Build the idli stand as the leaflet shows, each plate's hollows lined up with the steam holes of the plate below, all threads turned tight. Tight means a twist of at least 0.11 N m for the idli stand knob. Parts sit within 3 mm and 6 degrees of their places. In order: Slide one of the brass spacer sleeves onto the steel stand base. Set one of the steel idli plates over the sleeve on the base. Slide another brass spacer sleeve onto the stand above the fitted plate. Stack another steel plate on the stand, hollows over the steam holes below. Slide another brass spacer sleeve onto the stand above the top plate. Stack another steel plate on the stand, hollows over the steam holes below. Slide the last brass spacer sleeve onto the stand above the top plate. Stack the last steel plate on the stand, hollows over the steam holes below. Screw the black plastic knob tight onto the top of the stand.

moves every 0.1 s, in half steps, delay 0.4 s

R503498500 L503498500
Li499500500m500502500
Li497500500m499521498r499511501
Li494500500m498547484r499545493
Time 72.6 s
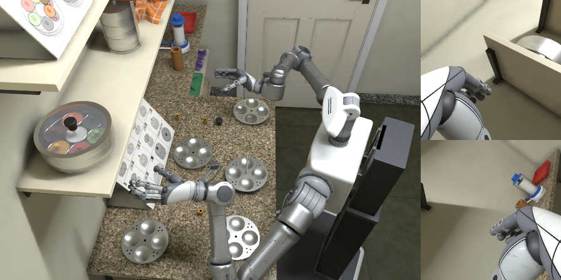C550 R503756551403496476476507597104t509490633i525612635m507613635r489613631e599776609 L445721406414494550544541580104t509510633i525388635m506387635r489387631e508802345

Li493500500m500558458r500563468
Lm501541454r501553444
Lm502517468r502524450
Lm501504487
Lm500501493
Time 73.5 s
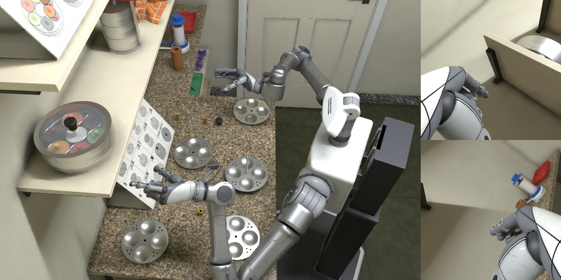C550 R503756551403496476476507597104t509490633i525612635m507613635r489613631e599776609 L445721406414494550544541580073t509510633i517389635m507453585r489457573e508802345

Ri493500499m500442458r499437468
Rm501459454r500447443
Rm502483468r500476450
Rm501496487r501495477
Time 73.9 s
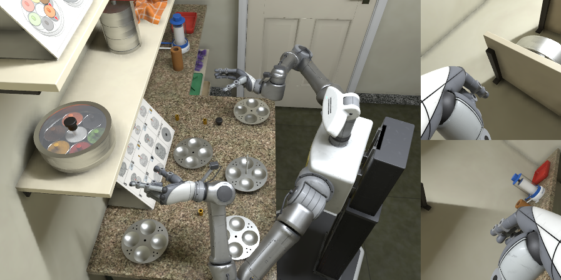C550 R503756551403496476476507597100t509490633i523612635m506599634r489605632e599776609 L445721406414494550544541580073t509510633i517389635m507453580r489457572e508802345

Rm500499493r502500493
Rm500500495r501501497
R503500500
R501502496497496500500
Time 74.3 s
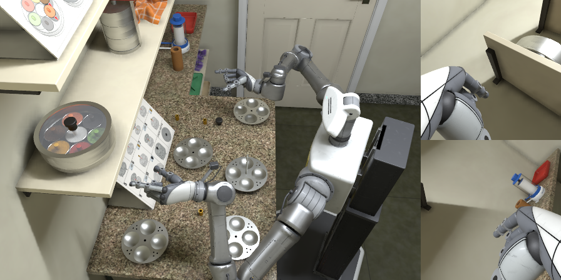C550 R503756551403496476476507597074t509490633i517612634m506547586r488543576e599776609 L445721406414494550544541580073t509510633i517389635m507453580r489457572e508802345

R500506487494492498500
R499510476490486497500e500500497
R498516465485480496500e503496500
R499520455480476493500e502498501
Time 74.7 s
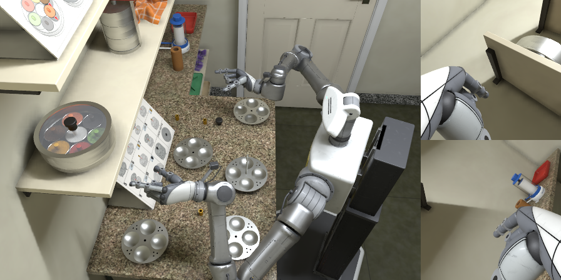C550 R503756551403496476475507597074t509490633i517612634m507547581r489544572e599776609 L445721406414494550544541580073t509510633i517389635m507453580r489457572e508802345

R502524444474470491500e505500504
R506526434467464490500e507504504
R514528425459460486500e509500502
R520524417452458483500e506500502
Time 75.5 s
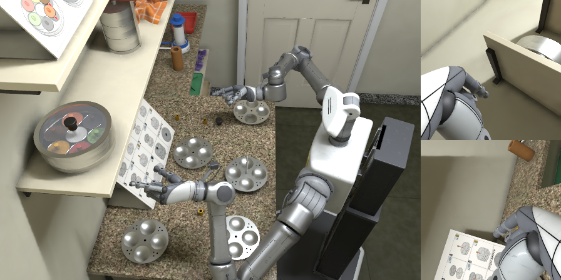C550 R504764532415492448449537577074t509490633i517612634m507547580r489544572e599776609 L445721406414494550544541580073t509510633i517389635m507453580r489457572e508802345

R540498465415476449500e535492508
R532482480407482445500e538494508
R526464491403488444500e536490507
R521440494399490446500e530490507
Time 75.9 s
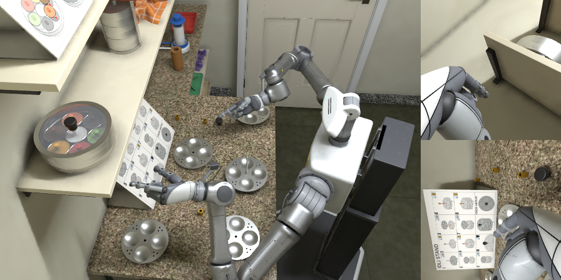C550 R512767512431476432445579527074t509490633i517612634m507547580r489544572e600776610 L445721406414494550544541580073t509510633i517389635m507453580r489457572e508802345

R519416493401490450500e520484504 Le497500503
R516392493404488456500e510480503
R510380501404490458500e503480503
R501380514401494456500e498486499
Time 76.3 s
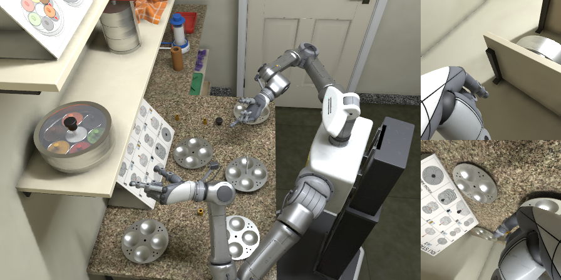C550 R518762509425462446480591464074t509490633i517612634m507547580r489544572e607774611 L445721406414494550544541580073t509510633i517389635m507453580r489457572e508802345

R491386523398496450500e494486500
R482394534396496443500e490484497
R470404545396498441500e488484498
R462420554394500439500e488486498
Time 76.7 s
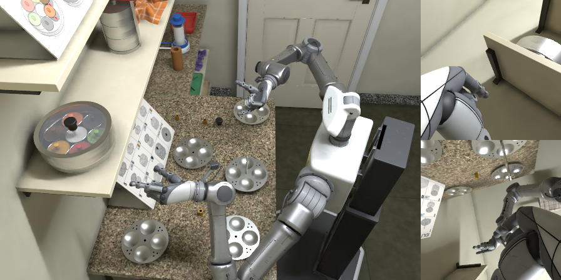C550 R519740509414460469509548413074t509490633i517612634m507547580r489544572e610768612 L445721406414494550544541580073t509510633i517389635m507453580r489457572e508802345

R454438561397502439500e491482498
R450456565400506439500e490484497
R448474568403510439500e491480495
R448492568407512440500e491480495
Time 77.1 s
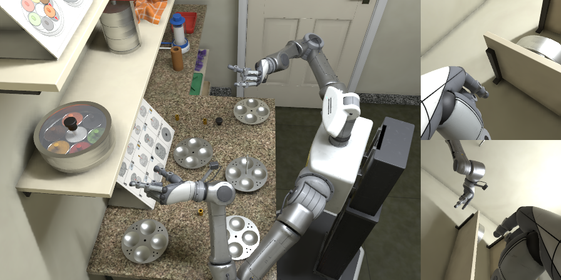C550 R514720518402485489515471405074t509490633i517612634m507547580r489544572e610762611 L445721406414494550544541580073t509510633i517389635m507453580r489457572e508802345

R453508565411516441500e495478496
R458524562417518440500e495480496
R465536557423520443500e497478495
R473544551429522445500
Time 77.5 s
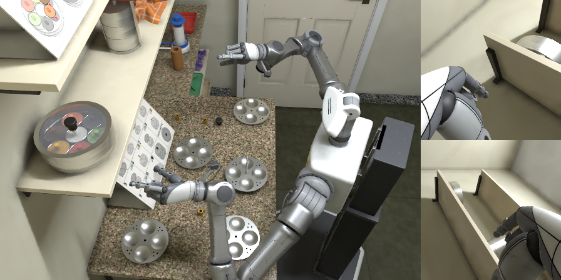C550 R503714531403524490484416448074t509490633i517612634m507547580r489544572e609757611 L445721406414494550544541580073t509510633i517389635m507453580r489457572e508802345

R482552543435524447500
R490554533442524448500
R497558529448524450500
R505556522454524456500
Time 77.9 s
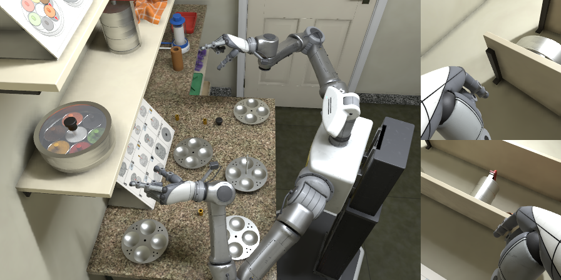C550 R494721543418553478445417503074t509490633i517612634m507547580r489544572e609752610 L445721406414494550544541580073t509510633i517389635m507453580r489457572e508802345

R511552517460524458500
R515546513467520462500e500478494
R516542509473518467500e501480496
R516536506476516472500e498486496
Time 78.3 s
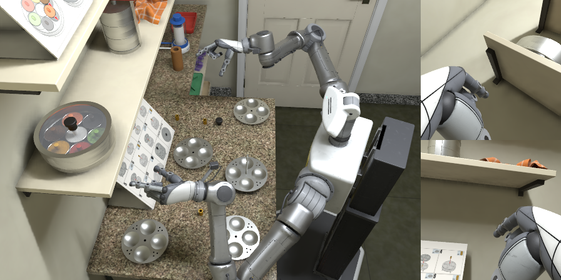C550 R492732548434566465425446538074t509490633i517612634m507547580r489544572e609748609 L445721406414494550544541580073t509510633i517389635m507453580r489457572e508802345

R515532504481514476500
R513524503486510480500
R512516502492506485500
R510508501495504490500
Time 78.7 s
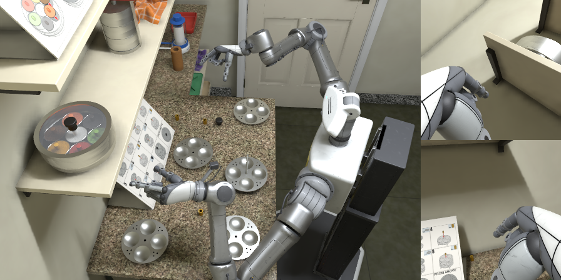C550 R495744551448573455423483561074t509490633i517612634m507547580r489544572e609745608 L445721406414494550544541580073t509510633i517389635m507453580r489457572e508802345

hold
hold
hold
hold
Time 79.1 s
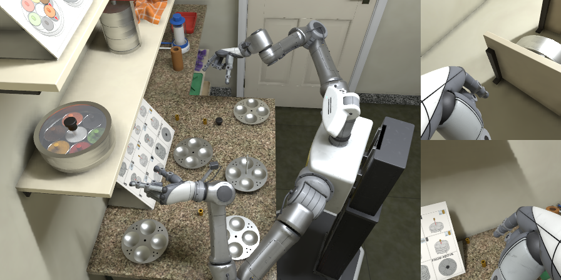C550 R498749551454574451426499567074t509490633i517612634m507547580r489544572e609743608 L445721406414494550544541580073t509510633i517389635m507453580r489457572e508802345

hold
hold
R506496500
hold
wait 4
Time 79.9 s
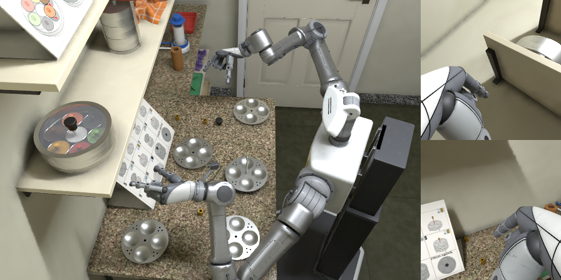C550 R498749551455575451426500568074t509490633i517612634m507547580r489544572e609743608 L445721406414494550544541580073t509510633i517389635m507453580r489457572e508802345

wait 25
R497498500t500503500i499497501 L504478501t500497501i499501500
R490500502t501506501i500490502 L504460501t501494501i499504501
R472514505499502502500t502509500i500487501 L503460500t502491500i500507500
R452534507497504503500t502510500i500487500 L503474500t502490500i500508500e493472499
R435554505497504503500t502510500i500490500 L503488500t502490500i500507499
R427564506497504503500t502510500i500490500 Lt502490500i500507499
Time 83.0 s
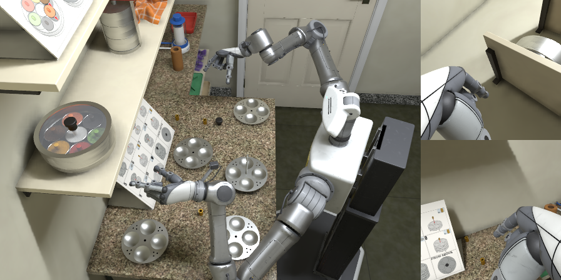C550 R498749551455575451426500568073t509491633i516612634m507547580r489544572e609743608 L445720406414494550544541580072t509510633i517390635m507453580r489457572e507801345

R421568507497506503500t502510500i500490500e438550492 L503498500t502490500i500509500
R420568508497506503500t502511500i500489500e441546489 Lt502490500i500510500
R420568508496506505500t502511500i500489500 Lt502489500i500511500
R420568508496506505500t502510500i500489500 Lt502490500i500511500
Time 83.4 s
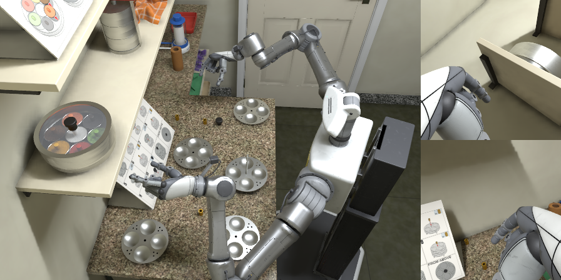C550 R489755552453573451428500569053t511503634i516596635m507547580r489544572e602748607 L445714406414494550544541580054t511497634i516401636m507453580r489457572e506795345

R417568508496506505500t502508501i500495500 Lt501491500i500511500
R417568508499506504500t501507501i500495500 Lt501493500i500511500
R415566507499506504500t499497500i500498500 Lt501493500i500505500
R415564507498506506500t500506498i501488498m500500498r500500498e439552464 Lt501493500i500505500
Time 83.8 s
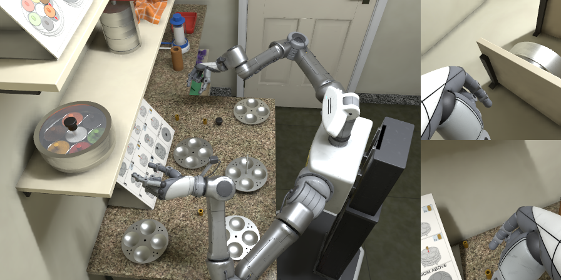C550 R471769554451572451430501571033t513516634i516582635m507547580r489544572e589757605 L445714406414494550544541580036t513485634i516413635m507453580r489457572e506795345

R414562509498506506500t500502500i499499500m500501500r500499500e440548460 Lt500498500i500506499r500500499
R414562509498508506500t500504500i499501500m500500501e435546453 Lt501489497i502517496m500500497r500500497
R414560506496508505500t500502500i500499500m500500501r500500501 Lt500499500i500501500m500499500r501500500
R415556504t500502500i500501500 Lt500496500i500502500m500499500
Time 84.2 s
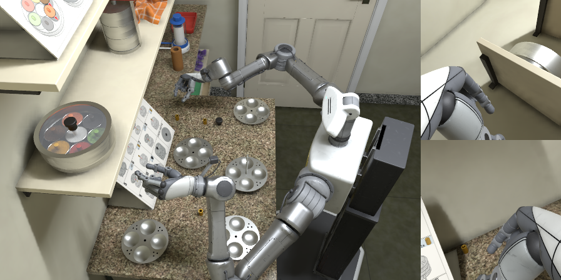C550 R454784556448570451432501573021t514524634i517575636m507547580r489544572e576768600 L445714406414494550544541580019t514475634i516425636m507453580r489457572e506795345

R422552502499506504500 Lt500489498i501508498m500500498r500499498
R433546501499506504500 Lt500502501i499496501m500501501r499500500
R447538497499506504500
R461530496 Lm500500502r500500502
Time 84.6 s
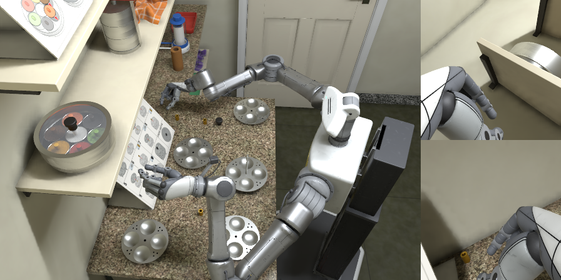C550 R435797557444568452435501576017t515527634i516572635m507547580r489543571e564777591 L445714406414494550544541580006t516466633i518436634m507453579r489457570e506795345

R479518498
hold
hold
hold
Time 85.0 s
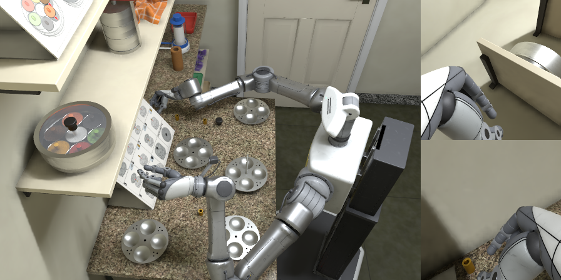C550 R420807557442566452437501578016t515528634i517573635m507547580r489544572e553784580 L445714406414494550544541580008t516467634i517432635m507453580r489457570e506795345

hold
hold
L504496501
hold
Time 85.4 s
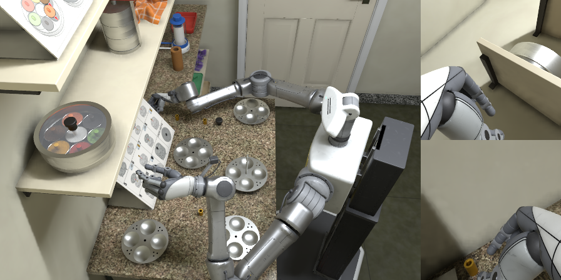C550 R417810556441566453438500578016t515528634i517573635m507547580r489544572e551785577 L445714406414494550544541580013t515470634i516429636m507453580r489456571e506795345

L506496502
hold
hold
R491506492
R480514483e477504468
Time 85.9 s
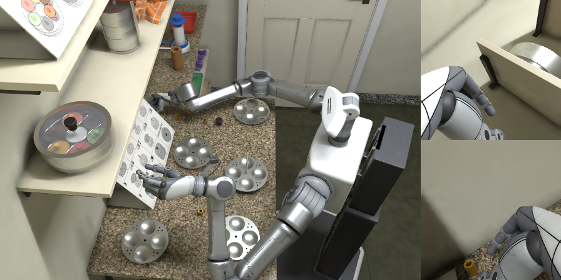C550 R417810556441566453438500578016t515528634i517573635m507547580r489544572e551785577 L446714406414494550544541580013t515470634i516429636m507453580r489456571e506795345

R473520477e472504458
R474520478e471504457
R478516479 L504496501
R484512484
R494506492
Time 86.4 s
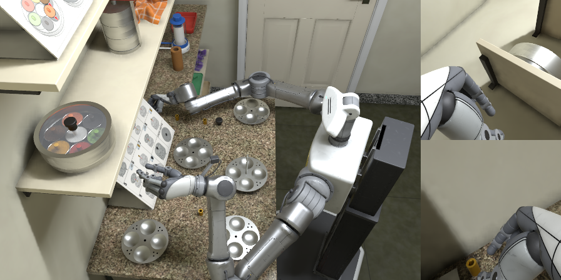C550 R415811555441566453438500578016t515528634i517573635m507547580r489544572e549786574 L446714406414494550544541580013t515470634i516429636m507453580r489456571e505795345

R500500497
hold
hold
Rt501503500i500498500
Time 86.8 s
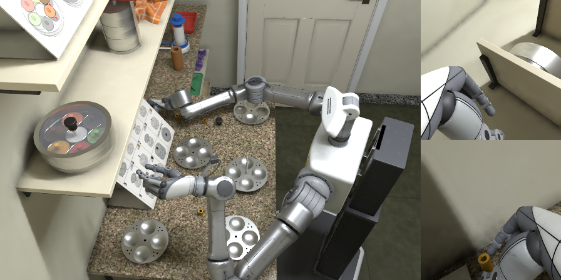C550 R409815551441566453438500578016t515528634i517573635m507547580r489544572e544787567 L446714406414494550544541580013t515470634i516429636m507453580r489456571e505795345

Rt501504500i500496500
Rt501504500
Rt501504500i500496500
Ri500496500
Rt500503500i500496500
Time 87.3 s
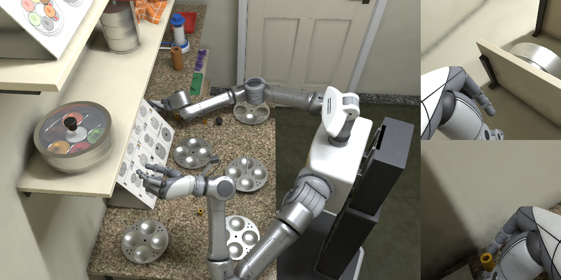C550 R409815550441566453438500578014t515529634i517572635m507547580r489544572e544787566 L446714406414494550544541580013t515470634i516429636m507453580r489456571e505795345

Rt500503500i500495500
Rt500503500i500495500
Rt500499500i500499500
Rt500505498i501495498m500500499r500500499
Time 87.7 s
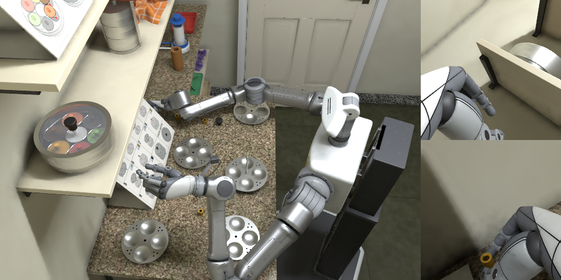C550 R409816550441566453438500578008t516534634i517568635m507547580r489544572e544787566 L446714406414494550544541580013t515470634i516429636m507453580r489456571e505795345

Rt501511496i502490496m500500496r500500497
Rt501515495i502487495
R507490501500498500500t501514496i502488496m500500497r500500497
R515478504500496500500t501513496m500500497r500500497
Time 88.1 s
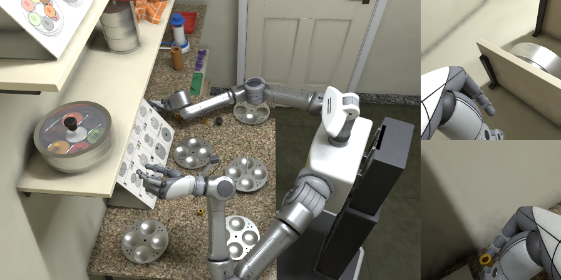C550 R409815550441566453438500578006t516534634i517565636m507547580r489544572e544787566 L446714406414494550544541580013t515470634i516429636m507453580r489456571e505795345

R526468509500492500500t501513496m500500497r500500497
R542462512500488500500t501513497m500500497r500500497
R559460513499482502500t501513497m500500497r500501497
R575458514499476502500t501513496m500500497r500501497
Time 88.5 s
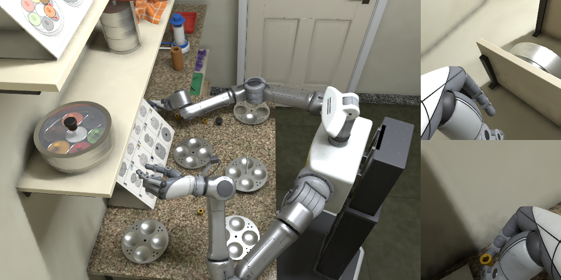C550 R409815550441566453437500578003t516536633i517564635m507547576r489544568e544787566 L446714406414494550544541580013t515470634i516429636m507453580r489456571e505795345

R587458508500472500500t501513496m500500497r500501497e563462577
R595454502500468500500t501512496m500500497
R599456492498466499500t501512496m500501497r500501498
R599458485498464499500t501512496
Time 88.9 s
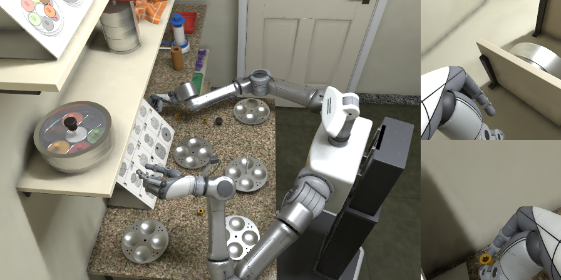C550 R419808552446565447430500572003t516536634i517564635m507547572r489544564e550783576 L446714406414494551544541580013t515470634i516429636m507453580r489456571e505795345

R597458478498464499500t501512496r500501499
R597458472500464500500t501512496r500501499e559446539 Le497500503
R595460465500464500500t501512496
R595462459500466497500t501512496
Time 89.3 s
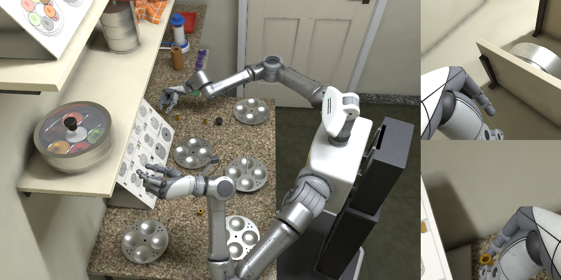C550 R438799552458565437417500555004t516536634i517564635m507548569r489545561e565776592 L446714406414494551544541580013t515470634i516429636m507453580r489456571e506795345

R593462452500466497500
R589464447500466500500
R586466445500466500500
R584466440498468499500
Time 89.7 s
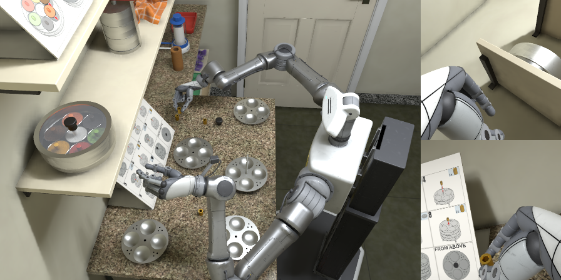C550 R458792545474566429406499534004t516536634i517564635m507549568r489546560e578767601 L446714406414494551544541580013t515470634i516429636m507453580r489456571e505795345

R581466435498468499500e515484504
R579468431498468499500e507482501
R576468428500468500500e503488500
R575470424500470500500
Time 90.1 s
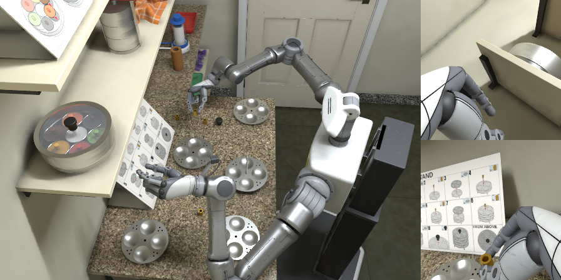C550 R476785534490566425401499512004t516536634i517564635m507549568r489547560e587762605 L446714406414494551544541580013t515470634i516429636m507453580r489456571e505795345

R571472422500472500500
R568474419498472499500
R567474415498472499500
R565476414498472499500
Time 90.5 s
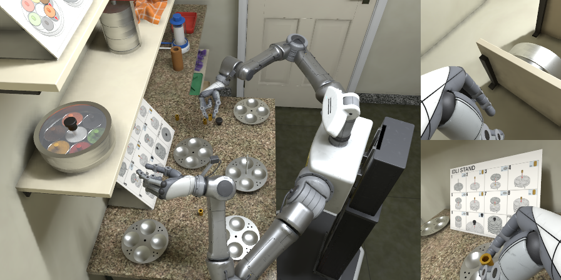C550 R492779520506566425400499491004t516536634i517564635m507549568r489547560e591758606 L446714406414494550544541580013t515470634i516429636m507453580r489456571e505795345

R564478412500474500500e461488481
R562482408500474500500e458484478
R558486410500476500500
R552492413498478499500
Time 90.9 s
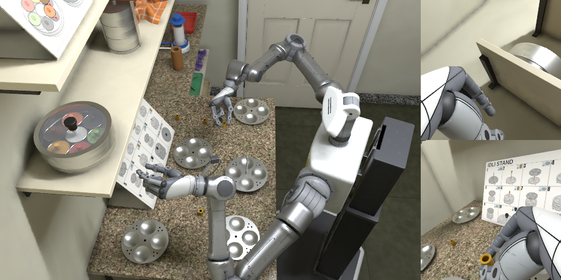C550 R506774503520566427404500473004t516536634i517564635m507549568r489547560e588757605 L446714406414494550544541580013t515470634i516429636m507453580r489456571e505795345

R546498421498480499500
R540506431500484500500
R530512449499488502500
R520520467
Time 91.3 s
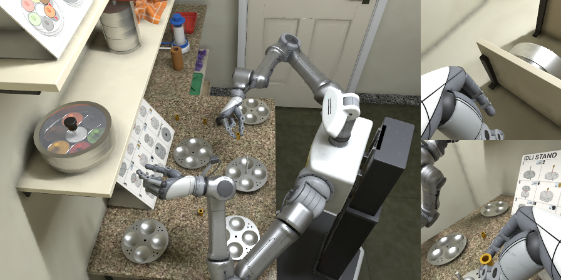C550 R517771487531566432409500458004t516536634i517564635m507549568r489547560e580754601 L446714406414494550544541580013t515470634i516429636m507453580r489456571e505795345

R513520482498496499500
hold
R503502500500500500500
hold
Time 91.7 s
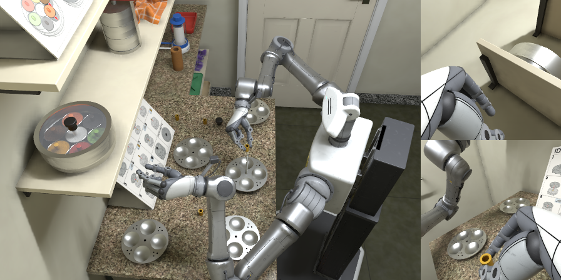C550 R526773472540566436415500447004t516536634i517564635m507549568r489547560e571753595 L446714406414494550544541580013t515470634i516429636m507453580r489456571e505795345

hold
R499504502
R497512503
R499516502
